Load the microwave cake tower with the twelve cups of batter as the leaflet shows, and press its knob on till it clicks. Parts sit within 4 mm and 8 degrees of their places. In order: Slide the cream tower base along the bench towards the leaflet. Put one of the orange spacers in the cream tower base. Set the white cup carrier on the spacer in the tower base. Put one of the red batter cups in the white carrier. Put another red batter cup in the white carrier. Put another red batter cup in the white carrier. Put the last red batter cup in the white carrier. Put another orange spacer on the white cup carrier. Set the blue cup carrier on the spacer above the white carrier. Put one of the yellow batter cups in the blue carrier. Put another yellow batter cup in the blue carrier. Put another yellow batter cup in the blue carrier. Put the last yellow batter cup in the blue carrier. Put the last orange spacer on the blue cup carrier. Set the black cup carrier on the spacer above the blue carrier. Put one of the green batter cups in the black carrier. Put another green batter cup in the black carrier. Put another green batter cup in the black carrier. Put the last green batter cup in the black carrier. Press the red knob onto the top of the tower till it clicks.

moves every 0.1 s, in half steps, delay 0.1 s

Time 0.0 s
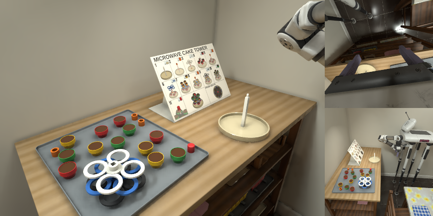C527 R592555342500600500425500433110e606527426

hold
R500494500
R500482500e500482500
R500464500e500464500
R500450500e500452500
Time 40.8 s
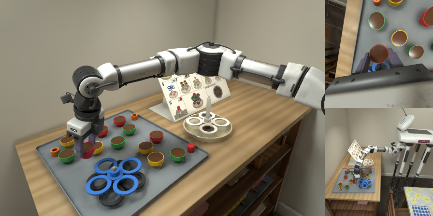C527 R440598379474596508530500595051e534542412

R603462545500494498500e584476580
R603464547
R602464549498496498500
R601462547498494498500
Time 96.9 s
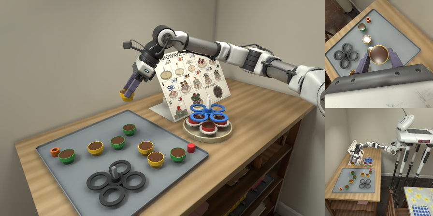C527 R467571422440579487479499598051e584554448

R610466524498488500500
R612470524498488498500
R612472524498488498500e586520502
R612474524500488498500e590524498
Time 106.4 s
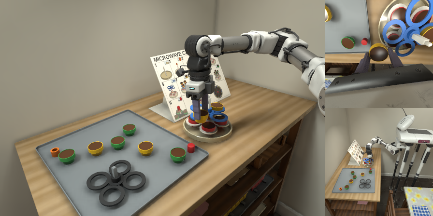C527 R533589411508599494559500581051e611539449

R574492553500532500500
R553500536500524498500
R530504522500514498500e535508492
R513506509e514508497
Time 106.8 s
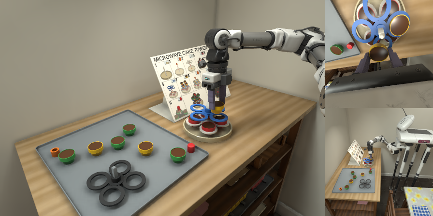C527 R548588421506599492576500566051e632539446

R506502506500502500500e510510499
R504500502e506504500
hold
hold
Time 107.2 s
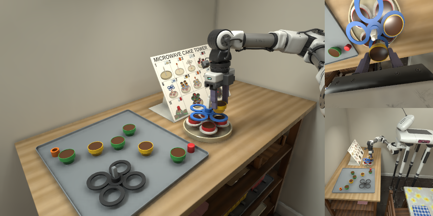C527 R550588423507599492577500563051e634541446

hold
hold
R500510500
R500520498
R502530498
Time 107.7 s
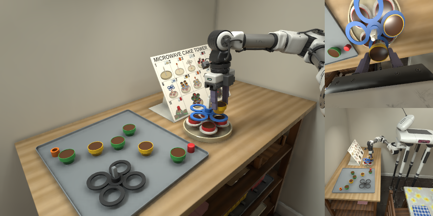C527 R550590423507599492577500564051e634541446

R502532498
R502530500
R500528500
R500522500
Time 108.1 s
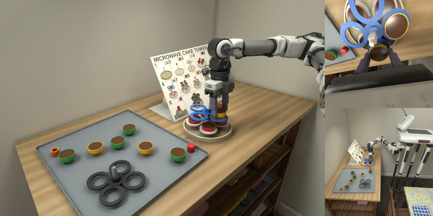C527 R550596422507599492577500563051e634544446

R500516500500500500510
R500508500
hold
hold
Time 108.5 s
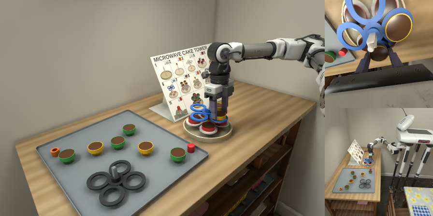C527 R550599422507599492577500563058e635546446

hold
hold
R500486500
R496470498
R486444497502500500500
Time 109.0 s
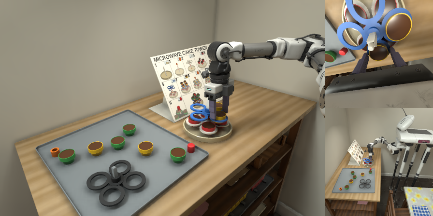C527 R550597422507599492577500563061e635545446

R472426494502500502500
R445422490504500504500
R421434485506500506505
R402456481506500506500
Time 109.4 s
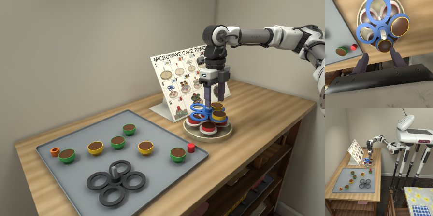C527 R542583421505600494577500563061e628538446

R392476477506500506500
R388494476508500505500e388484502
R388504476509500507500
R388514478509498507500
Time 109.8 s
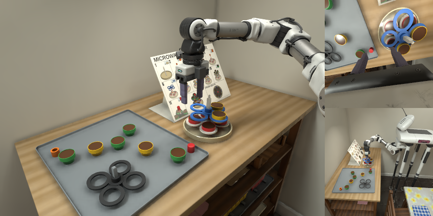C527 R521579416501600499577499564066e607531447

R388520478509498507500
R388526478509500507500
R390528478509500507500
R392530479509498509500
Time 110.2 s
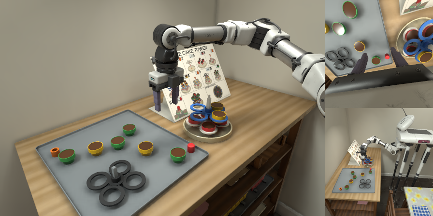C527 R498583411497600504577499564066e585530444

R392532479509498509500
R392534479509500507500
R392536477509500507500
R390536478509498507500
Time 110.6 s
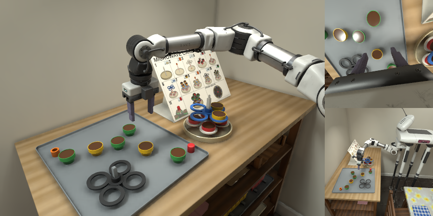C527 R476589407492599510577500564066e566532437

R392536479509498507500
R392536479509500507500
R394538479509500509500
R400538481509498507500
